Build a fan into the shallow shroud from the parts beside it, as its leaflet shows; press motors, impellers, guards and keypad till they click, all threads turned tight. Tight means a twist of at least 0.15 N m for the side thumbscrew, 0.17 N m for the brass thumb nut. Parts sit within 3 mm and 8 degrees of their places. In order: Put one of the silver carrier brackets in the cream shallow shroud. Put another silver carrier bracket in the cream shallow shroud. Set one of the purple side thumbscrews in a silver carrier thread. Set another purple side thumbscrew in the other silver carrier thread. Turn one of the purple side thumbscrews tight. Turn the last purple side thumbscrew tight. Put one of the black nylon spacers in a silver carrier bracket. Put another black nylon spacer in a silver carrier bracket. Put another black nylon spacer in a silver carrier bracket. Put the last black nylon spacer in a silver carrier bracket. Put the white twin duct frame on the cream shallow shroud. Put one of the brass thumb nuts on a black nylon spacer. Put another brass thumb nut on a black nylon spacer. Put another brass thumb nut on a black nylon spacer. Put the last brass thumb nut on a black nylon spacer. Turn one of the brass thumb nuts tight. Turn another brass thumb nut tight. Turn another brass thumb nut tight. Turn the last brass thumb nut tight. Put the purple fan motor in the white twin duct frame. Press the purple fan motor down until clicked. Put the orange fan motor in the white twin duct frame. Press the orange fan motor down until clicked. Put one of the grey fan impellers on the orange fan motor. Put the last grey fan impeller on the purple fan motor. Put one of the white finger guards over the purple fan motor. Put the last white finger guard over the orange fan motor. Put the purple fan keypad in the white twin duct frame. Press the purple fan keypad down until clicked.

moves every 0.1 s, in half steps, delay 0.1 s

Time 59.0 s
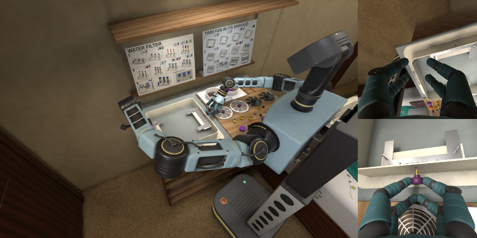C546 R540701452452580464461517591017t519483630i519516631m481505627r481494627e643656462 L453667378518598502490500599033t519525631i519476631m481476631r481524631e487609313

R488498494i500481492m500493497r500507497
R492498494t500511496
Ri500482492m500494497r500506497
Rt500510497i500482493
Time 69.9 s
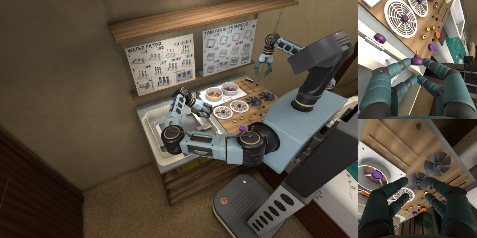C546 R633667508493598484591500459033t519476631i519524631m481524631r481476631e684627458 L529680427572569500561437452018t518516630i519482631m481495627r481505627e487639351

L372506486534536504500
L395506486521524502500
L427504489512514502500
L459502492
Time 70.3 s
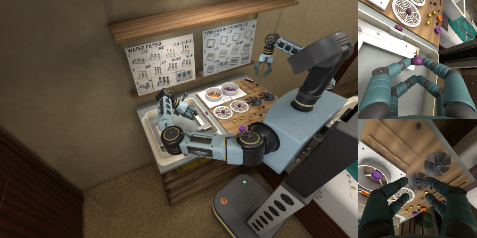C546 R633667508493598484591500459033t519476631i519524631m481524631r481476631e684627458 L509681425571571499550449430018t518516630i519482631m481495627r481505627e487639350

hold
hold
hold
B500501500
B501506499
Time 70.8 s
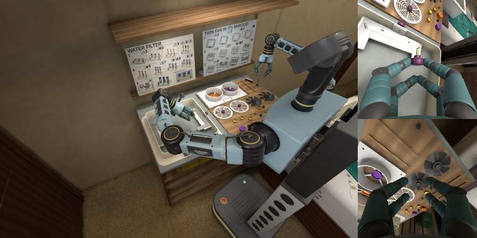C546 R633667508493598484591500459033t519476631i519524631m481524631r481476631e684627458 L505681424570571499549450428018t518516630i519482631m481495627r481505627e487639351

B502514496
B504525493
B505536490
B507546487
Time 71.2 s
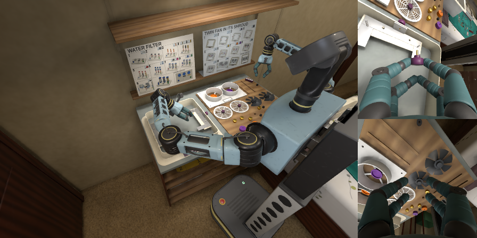C546 R630667506492598483591500458033t519476631i519524631m481524631r481476631e680627455 L502681423570572498548450428018t518516630i519482631m481495627r481505627e482639350

B508553485
B509560484
B509565482
B510568481
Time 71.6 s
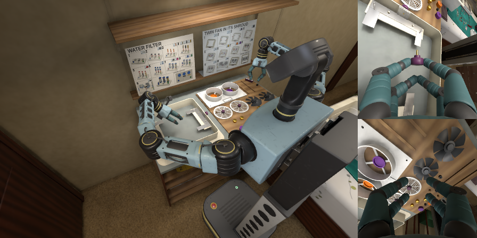C546 R617667495492598484589500455033t519476631i519524631m481524631r481476631e665627442 L485681417570571495545450426018t518516630i519482631m481495627r481505627e463639345

B511570480
B511570481
B511568481
B510564482
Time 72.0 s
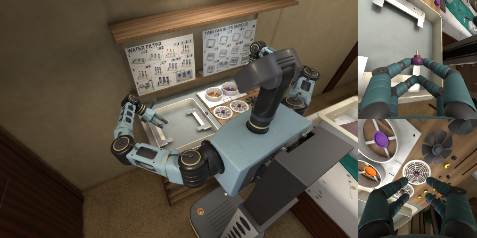C546 R599667481491598484586500450033t519476631i519524631m481524631r481476631e644627426 L463681411570571491541450423018t518516630i519482631m481495627r481505627e437639340

B509560483
B508553485
B507545488
B505536491
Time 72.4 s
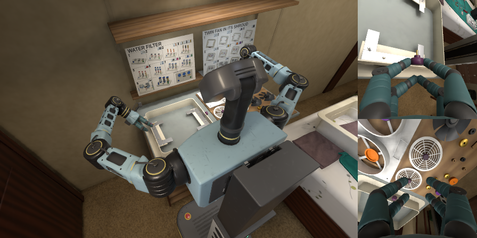C546 R582667470490598485584500445033t519476631i519524631m481524631r481476631e625627412 L443681407569571488537450421018t518516630i519482631m481495627r481505627e414639337

B503526493
B502515495
hold
hold
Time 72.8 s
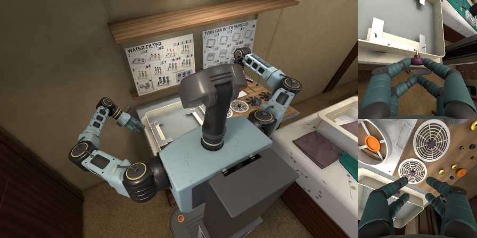C546 R574666465490598485583500444033t519476631i519524631m481524631r481476631e616627406 L434681405569571486535450421018t518516630i519482631m481495627r481505627e403639336

hold
hold
hold
L497524497
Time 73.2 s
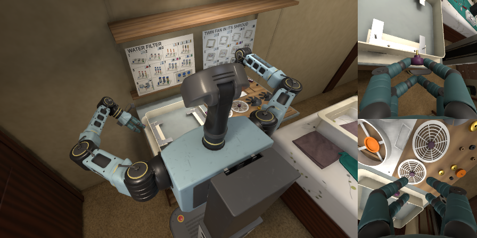C546 R575667465490598485583500444033t519476631i519524631m481524631r481476631e616627406 L435681405569571486535450421018t518516630i519482631m481495627r481505627e403639336

L499550498
L499580497
L501594498500502500500
L508588502
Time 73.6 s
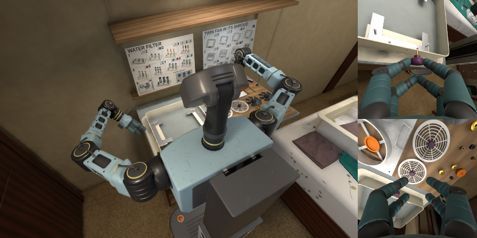C546 R575667465490598485583500444033t519476631i519524631m481524631r481476631e616627406 L434687405569571486535450421018t518516630i519482631m481495627r481505627e404641337

L517570505
L517542505
Lt500481492i500533482
hold
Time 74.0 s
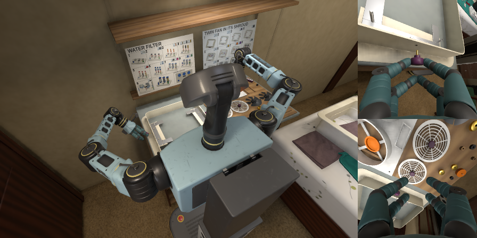C546 R575667465490598485583500444033t519476631i519524631m481524631r481476631e616627406 L436700406569571485534450420018t518516630i519482631m481495627r481505627e407647340

hold
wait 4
L501498496
hold
hold
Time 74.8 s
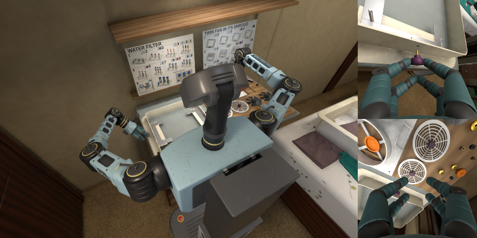C546 R575667465490598485583500444033t519476631i519524631m481524631r481476631e616627406 L437701406569571485535450420018t518516630i519483630m481495627r481505627e407647340

L501498498
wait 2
L505500497501496496500t500483494i499528486m500514493r500486493
L509502499502494492500t500486495i499525488m500511495r500489495
L513502500t500487496i499523490m500508496r500492496
L514502502t500488496i499521491m500507496r500493496
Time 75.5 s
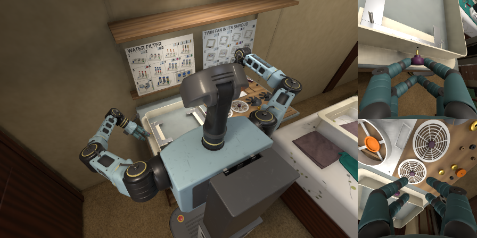C546 R575667465490598485583500444033t519476631i519524631m481524631r481476631e616627406 L438701407570570487535450421018t518517631i519483630m481494627r481505627e407647339

L515500505t500489496i499520492m500506497r500494497
L515500505i499519492m500505497r500495497
Lt500489497i499518493m500505498r500495498
Lt500490497i499518493m500504498r500496498
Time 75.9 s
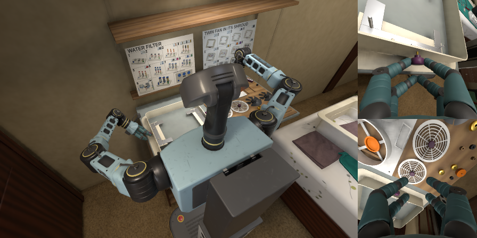C546 R575667465490598485583500444033t519476631i519524631m481524631r481476631e616627406 L440701408571569488535450421019t518517631i519483630m481494627r481506627e408648339

Li499517493
Li499517493
hold
Li499517494
L501500496511500504500i499517494
L501500498528500511500i499517494m500504499
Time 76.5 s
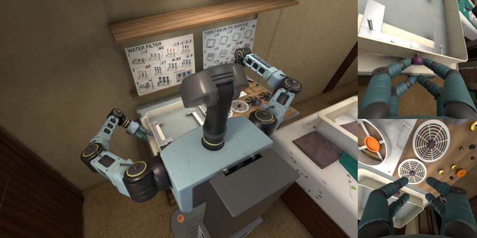C546 R575667465490598485583500444033t519476631i519524631m481524631r481476631e616627406 L441701408571569488535450421019t518518631i519483631m481494627r481506627e408648339

L501500498548500521500i499517494r500497499
L501500498568500529500
L501500498581500535500
L501500498589500538500e460484385
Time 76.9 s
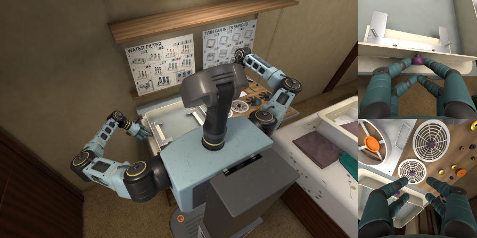C546 R575667465490598485583500444033t519476631i519524631m481524631r481476631e616627406 L440702408562578509539479411019t518518631i519483631m481494628r481507628e403647330

L501500498591500538500
L501500498591500536500
L501500498589500536500
L499500498591500538500
